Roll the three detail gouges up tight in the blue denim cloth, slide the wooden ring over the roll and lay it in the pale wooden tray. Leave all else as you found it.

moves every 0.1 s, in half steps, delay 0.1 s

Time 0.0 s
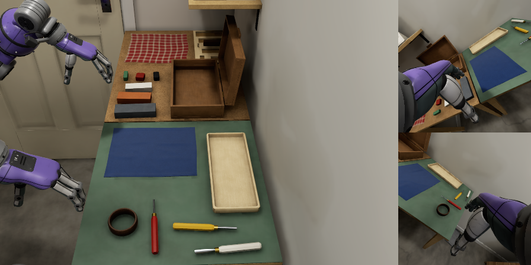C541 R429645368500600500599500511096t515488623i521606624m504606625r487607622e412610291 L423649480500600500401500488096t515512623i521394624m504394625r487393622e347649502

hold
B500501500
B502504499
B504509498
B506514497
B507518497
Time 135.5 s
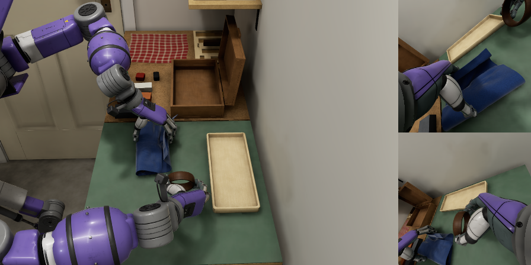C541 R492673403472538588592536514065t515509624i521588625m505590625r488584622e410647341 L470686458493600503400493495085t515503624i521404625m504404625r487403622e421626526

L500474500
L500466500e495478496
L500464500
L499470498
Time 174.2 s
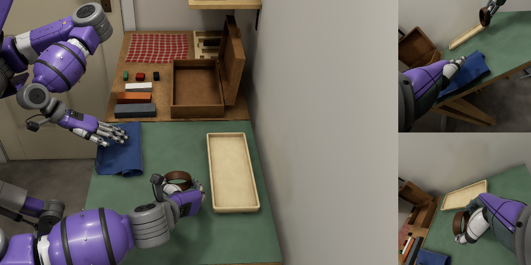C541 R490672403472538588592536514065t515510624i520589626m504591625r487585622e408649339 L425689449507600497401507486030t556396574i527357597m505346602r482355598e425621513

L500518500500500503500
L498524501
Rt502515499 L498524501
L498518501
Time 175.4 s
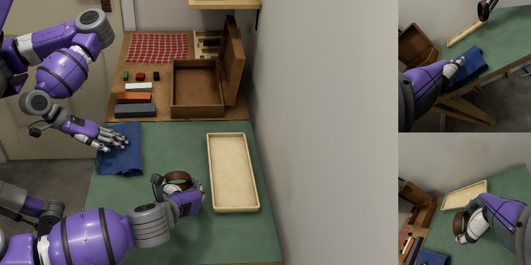C541 R490672403472538588592536514065t514510624i521589626m505591625r487585622e408649339 L425694449507600497401506486030t556396574i527357597m504346600r482355598e426625512

Rt503515499m500494500 L506504501499498498500
L517510503500498493500
L525516504502500489500m499503504
L528518505502500486500
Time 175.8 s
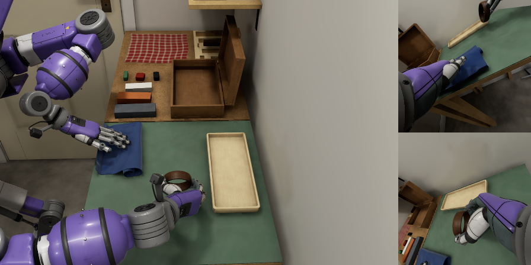C541 R490672403472538588592536514065t515510625i521589626m504590626r487585622e408649339 L426695449510599497402509485030t556396574i527357597m505346601r482355598e426625511

L531516505502500486500m499504504
Rt500516498 L532516504502500486500
L532516504501500484500
L535516504501500484500m500504504
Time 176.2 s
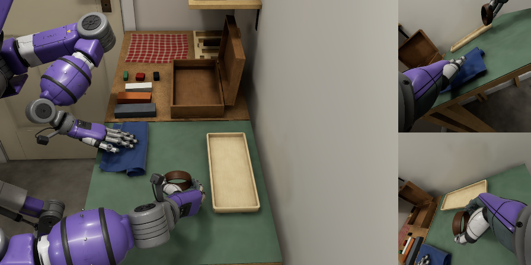C541 R490672403472538588592536514065t516510625i521589626m504590626r487585622e408649339 L433697450521598499403521485030t556396574i527357597m504346601r482355598e427628510

L541514505502500486500m501504504
L544512506502500486500m501503503
L544512506501500487500
L542510507500502490500m501502502
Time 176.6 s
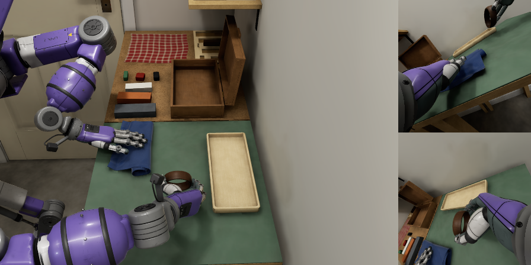C541 R490672403472538588592536514065t515510624i521589626m504591626r487585622e408649339 L441700451532595500406532486029t556396574i527357597m504348603r482355598e428630509

L532508507500500493500
Lm500501501
L504500499m500498498
Lm500497498
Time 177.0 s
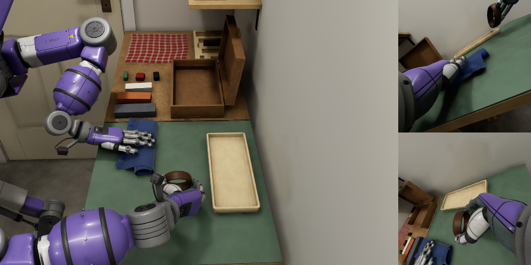C541 R490672403472538588592536514065t515510624i521589626m504591626r487585622e408649339 L448702452538593500408537486028t556396574i527357597m505349604r482355598e428631511

hold
Lm500499499
L504502499m500499499
L512508496502496499500m500498498
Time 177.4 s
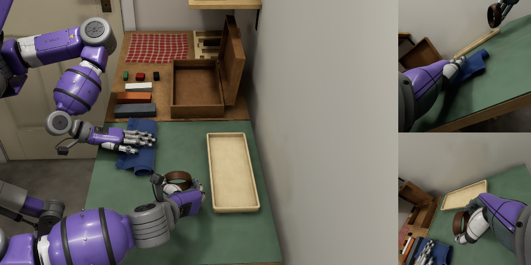C541 R490672403472538588592536514065t515510624i521589626m504591626r487585622e408649339 L448701452538593500408537486029t556396574i527357597m505347603r482355598e428631511

Rt499515499 L520512493502492499500m500498498
L526512491500490500500m500498498
L529510492500490500500
L527508490500490500500r501501501
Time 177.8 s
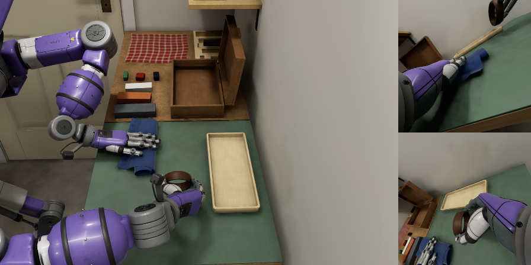C541 R490672403472538588592536514065t514510624i521589626m504591626r487585622e408649339 L452703451538592503409538482030t556396574i527357597m505346601r482354597e429633509

L529504489500488500500
L529504489498488501500r501502501
L524504492500492500500
Rt502515499m500494499 Lt500501501
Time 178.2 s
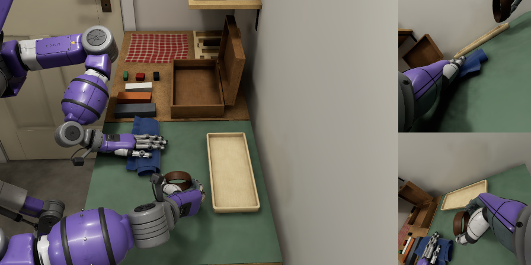C541 R490672403472538588592536514065t514510624i521589626m504591626r487585622e408649339 L458704448538592505411538474029t556396574i527357597m505346601r483355598e429636505

Lr500499500
hold
Lt501501502
hold
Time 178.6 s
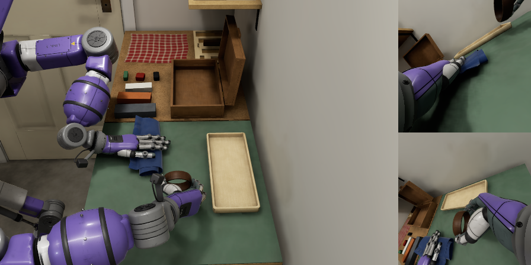C541 R490672403472538588592536514065t515510624i521589626m504591625r487585622e408649339 L459704448538592506412539473029t554396574i527357597m505346601r483355597e430636505

hold
Lt501501501
hold
hold
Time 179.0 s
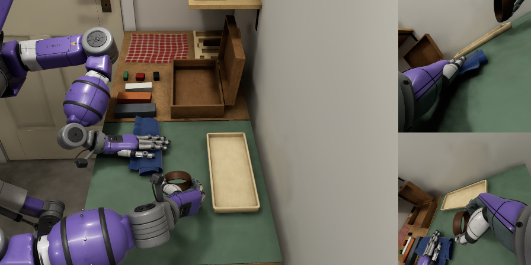C541 R490672403472538588592536514065t515510624i521589626m504591625r487585622e408649339 L459704448539592506412539473030t555396574i527357597m505346601r483355598e430636505

hold
L510504503500502503500
L523504508500504503500
L534502510500506503500
L537500510501508502500
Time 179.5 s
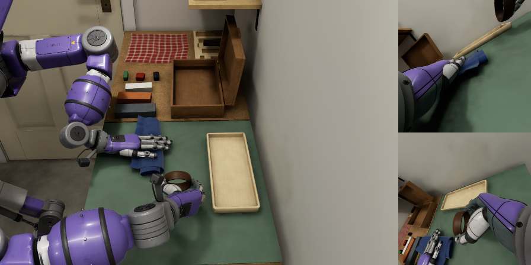C541 R490672403472538588592536514065t515510624i521589626m504591625r487585622e408649339 L461704449538592505411538473030t556396574i527357597m505346602r483355598e429636506

L531484509
L516458505
L506440505500504507500
L507436513500508517500t500499499
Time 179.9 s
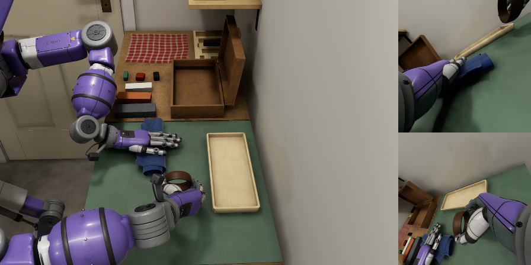C541 R490673403472538588592536514065t515510624i521589626m504591625r487585622e408649339 L467699450537593504410537477031t556397575i527357597m505346602r483355598e427631512

R500500500 L512436521502510526500
L516442525502512530500
L514448527502514533500t499500500
L514450527502514533500t500501500
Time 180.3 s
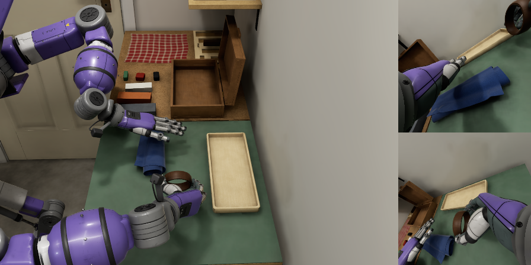C541 R490672403472538588592536514065t515510624i521589626m504591625r487585622e408649339 L469686454519598503403520485030t556396574i527357597m505346602r483355598e422623523

L514456522501512529500t499500500
L509468516501508522500
L505482511501506514500
hold
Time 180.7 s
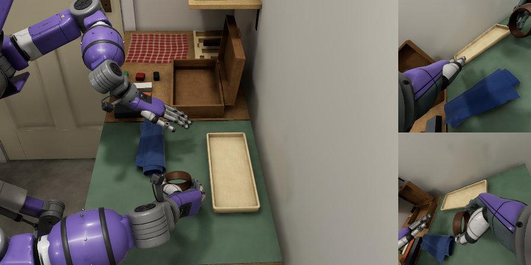C541 R490672403472538588592536514065t515510624i521589626m504591625r487585622e408649339 L471679458502600503400502492030t555396574i527357597m505346602r483355598e419620526

L501500502
Lt501500500
hold
Lt505503501i500502502m500500499
Lt519521513i498510511m500505505r500503503
Lt520550532i496521519m499521516r502512511
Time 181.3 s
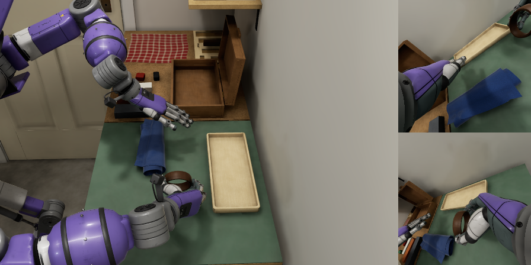C541 R490672403472538588592536514065t515510624i521589626m504591625r487585622e408649339 L471678459499600503400499493030t557396574i527357598m505346602r483355598e419620527

Lt497578545i495530522m499535519r503519516
Lt453592539i496523515m499537516r504525517
Lt442572521i498518509m500524507r503525513
Lt455540504m500513502r502518508
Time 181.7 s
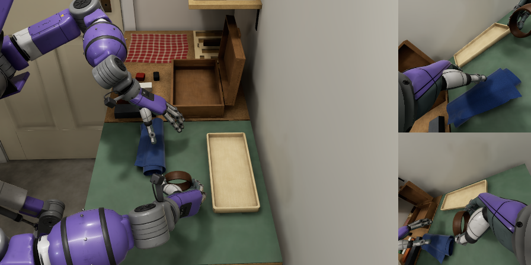C541 R490672403472538588592536514065t515510624i521589626m504591625r487585622e408649339 L471678459499600504400499493072t562469620i522385620m504380623r485374614e419620526

Lt480518497r501511504
Lt492507498i500502501
Lm500501500
Lt498501500i500503501m500501500r500501500
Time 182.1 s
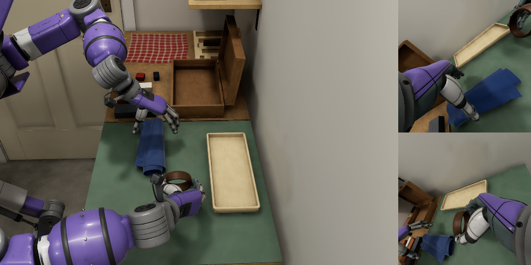C541 R490672403472538588592536514065t515510624i521589626m504591625r487585622e408649339 L471678459499600504400499493096t516512623i521394624m504393625r487393622e419620526

L499504498t499494501i500511501m500507500r500506500
L499510498500498503500t500489501i500511501m500512500r500512500
L496518498499496506500t500490501i500506500m500512500r500511500
L496524498500496507500t500496501i500503500m500505500r500504500
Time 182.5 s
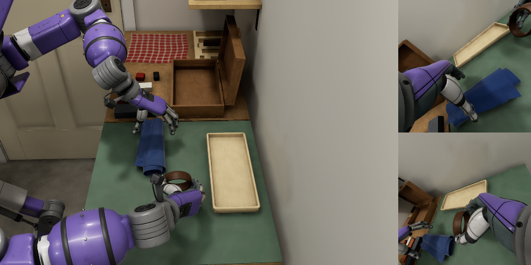C541 R490672403472538588592536514065t515510624i521589626m504591625r487585622e408649339 L471679459498600503400498492088t515506624i521405625m504402625r488402622e420621526

L496528498500496507500m500503500r500503500
L496528498499494508500
L496528498t500501499
L499524498500498503500t500498499
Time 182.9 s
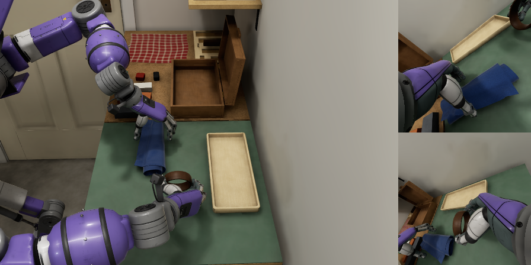C541 R490672403472538588592536514065t515510624i521589626m504591625r487585622e408649339 L470684458493600503401493490082t515503625i521406625m504406625r488406622e421623525

L499520498
L500514500
L500510500t500496501i500504500m500503500r500506500
L500504500t500499500i500501500m500500501r500500499
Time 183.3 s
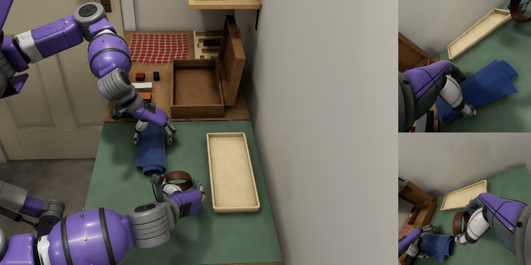C541 R490672403472538588592536514065t515510624i521589626m504591625r487585622e408649339 L469689458491600503401492489080t515501624i521407625m504407625r488406622e422626524

Lt500499500i500499500m500499500r500499500
Li500498500
Li500501500m500500499r500501500
L500500500t500495500i500507500m500506500r500508500
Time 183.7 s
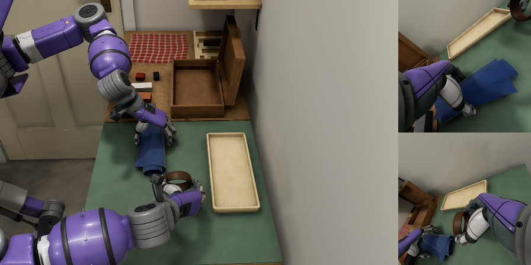C541 R490672403472538588592536514065t515510624i521589626m504591625r487585622e408649339 L469689458491600503401492489078t515500624i521407625m504406625r488406622e422626524

L500502500t500489500i500512500m500512500r500512500
L500504500t500488500i500512500m500512500r500512500e499494498
L500504500t500489500i500512500m500512500r500512500
Lt500490500i500512500m500512500r500512500
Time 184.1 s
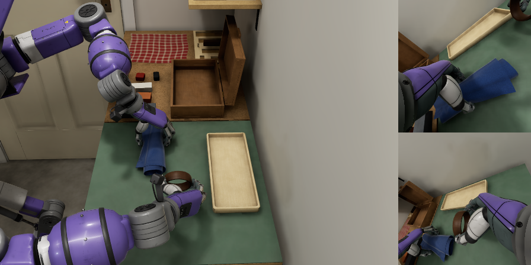C541 R490673403472538588592536514065t515510624i521589626m504591625r487585622e408649339 L469690458492600502401492489057t515490624i521418625m504418625r488419622e422625524

L500504500t500490500i500512500m500512500r500512500
Lt500490500i500506500m500507500r500505500
Lt500501500i500507500m500505500r500504500
Lt500499499i500504499m500502499r500504500
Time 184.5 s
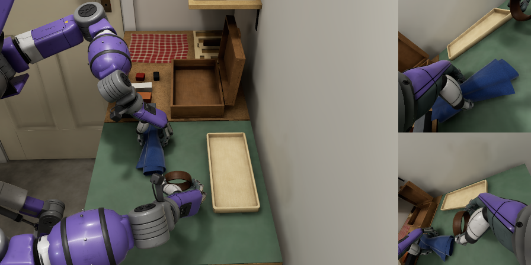C541 R490672403472538588592536514065t515510624i521589626m504591625r487585622e408649339 L470690458492600502401492489044t515485625i521426626m504428626r487430622e422625524

Lt501491499i500508499m500504499r500505500
Lt501482497i500510497m500505498
Lt501478496i500512497m500506498
Lt501479497
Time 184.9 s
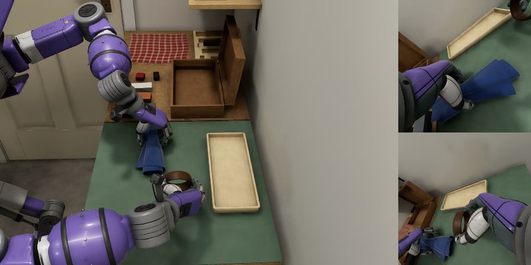C541 R490672403472538588592536514065t515510624i521589626m504591625r487585622e408649339 L470690458492600502401492489042t515486624i521429625m504430625r487433622e422625524

Lt501485498i500507499m500504500r500503500
L500502500t501493499i500505500m500503500r500504500
Lt501492498i500506499m500504500r500505500
Lt501490498i500507499m500505499r500505500
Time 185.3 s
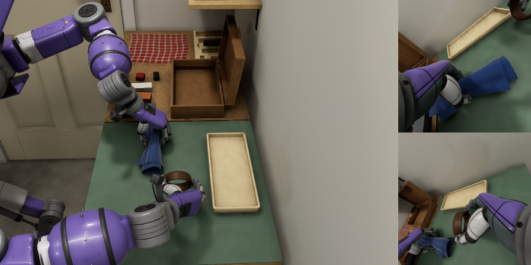C541 R490672403472538588592536514065t515510624i521589626m504591625r487585622e408649339 L469690458491600503401492489018t516470622i521439624m504437624r487438622e422625524

Li499507499m500505500r500504500
Lt500494499i499505499m500503500r500503500
Lt500497500i500504500r500503499
Lt500498500i500503500m500502501r500504499
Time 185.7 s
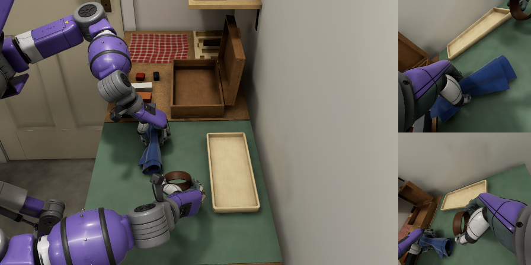C541 R490672403472538588592536514065t515510624i521589626m504591625r487585622e408649339 L469690458492600503401492489015t515470623i520440624m504440624r487441622e422625524

Lt500499500i500502500m500501501
Lt500499500m500501501r500504500
Lt500499500m500501500
Lt500500501i500501500
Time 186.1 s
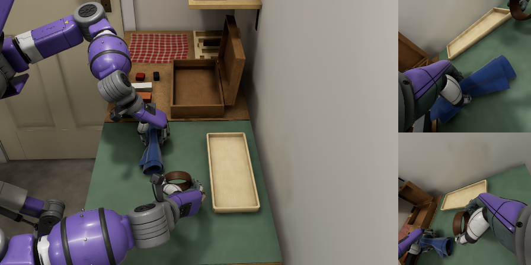C541 R490672403472538588592536514065t515510624i521589626m504591625r487585622e408649339 L469690458492600503401492489016t515472624i521441625m504441625r487444622e422625524

hold
hold
Lm500501500r500502500
Li500502500
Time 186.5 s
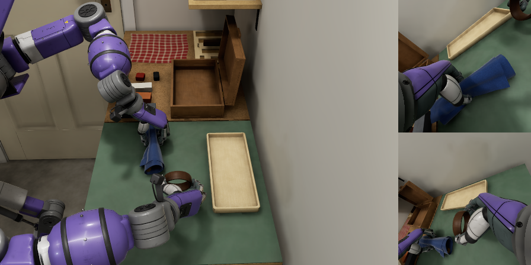C541 R490672403472538588592536514065t515510624i521589626m504591625r487585622e408649339 L469690458492600503401492489017t516473625i521441625m504441625r487445622e422625524

hold
L498502501500500497500r500502499
L498504501500500493500t499498500m500501501
L498504501501500492500
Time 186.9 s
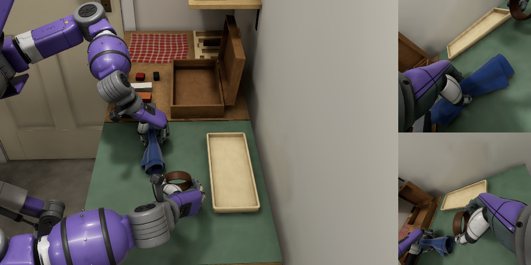C541 R490672403472538588592536514065t515510624i521589626m504591625r487585622e408649339 L469690458493600503401493489016t516473625i521442625m504442625r487447622e422625524

Rt500515499i499492500m501494500 L500504500501500492500t499497499r500502500
L499502498501500492500i500502500m500501500
L499504498501500492500t500496499
L498504501500500493500
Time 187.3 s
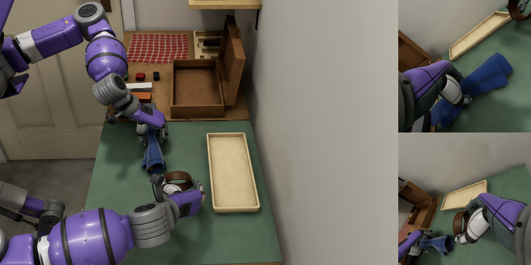C541 R490672403472538588592536514065t514510624i521589626m504591626r487585622e408649339 L469690458500600504401500489016t515473625i521442626m504443626r487448622e422625524

L498504501500500493500
L500506500501500492500
L500506500
hold
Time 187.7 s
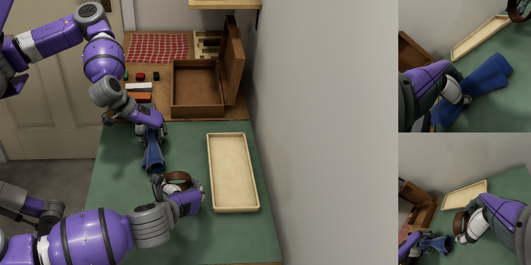C541 R490672403472538588592536514065t514510624i521589626m504591626r487585622e408649339 L469690458505600504401505489016t515473625i521442626m504443626r487448622e422625525

hold
L501506502500498503500t500495499i500503499m500501499
L501506502499498506500t500489498i500506498m500503499
L503504500500500507500t501483496i500509497m501504498
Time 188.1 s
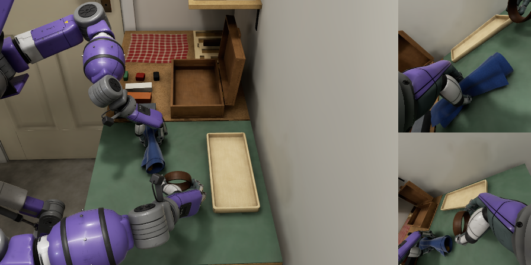C541 R490672403472538588592536514065t514510624i521589626m504591626r487585622e408649339 L469690458503600504401503488015t515473625i521443625m504444625r487448622e422626525

L503504500499500506500t501479494i500510496m501505498
L502504499500500503500i499510496m501505498r501502500
Lt501480494m500505498
hold
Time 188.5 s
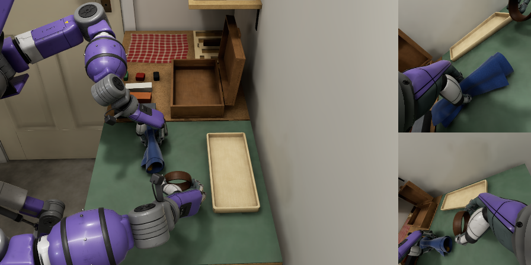C541 R490672403472538588592536514065t514510624i521589626m504591626r487585622e408649339 L469690458500600504401501488012t516472625i521444625m505445625r487448622e422626525

Li500510497
hold
Lm500505498r500502499
Li499511496
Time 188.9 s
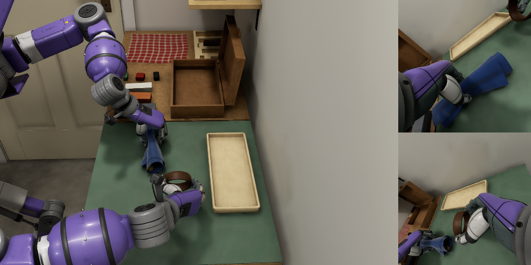C541 R490672403472538588592536514065t514510624i521589626m504591626r487585622e408649339 L469690458500600504401501488012t516472625i521444625m504445625r488448622e422626524

L500504500t501479494
hold
Rt502515499 Lr500502500
Lm501505498
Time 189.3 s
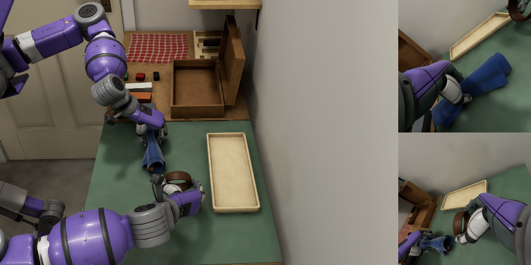C541 R490672403472538588592536514065t514510624i521589626m504591626r487585622e408649339 L469690458500600504401501488011t516471625i521444625m504446625r487449622e422626524

Lr500503499
hold
L500502500m500505498
L500494500
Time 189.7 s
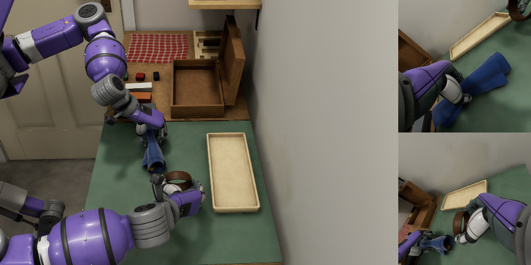C541 R490672403472538588592536514065t515510624i521589626m504591626r487585622e408649339 L469690458500600504401501488011t517471625i521444625m505446625r487449622e422626524

L500486500
L501478502i500512496
L501476502t500479494
L502478499
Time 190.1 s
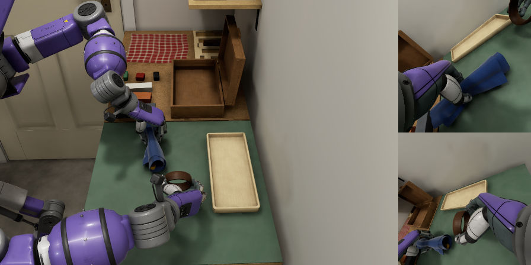C541 R490672403472538588592536514065t515510624i521589626m504591626r487585622e408649339 L469687458500600504401500488011t517471625i521443626m504447625r487450622e421625525

L502482499m500505498e496484498
L500486500t500478493i498513495r501503500
L500492500
L500496500
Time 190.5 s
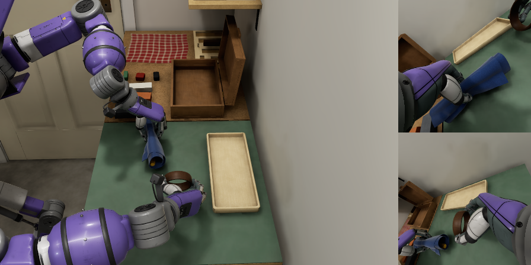C541 R490672403472538588592536514065t515510624i521589626m504591626r487585622e408649339 L469684458500600504401501488011t517471625i521444626m504447625r487450623e421622525

hold
hold
hold
hold
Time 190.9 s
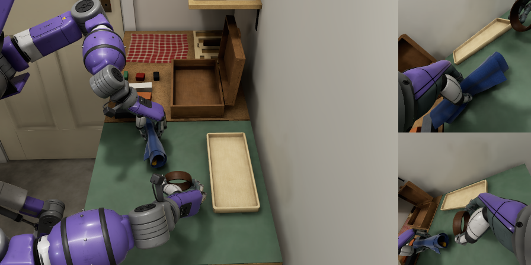C541 R490672403472538588592536514065t515510624i521589626m504591626r487585622e408649339 L469683458500600504401501488010t517471625i520443626m504447625r487450623e420622525

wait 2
Rt500515499
L500490500
L500474500
L500456500500502500500
L499444498500506500500
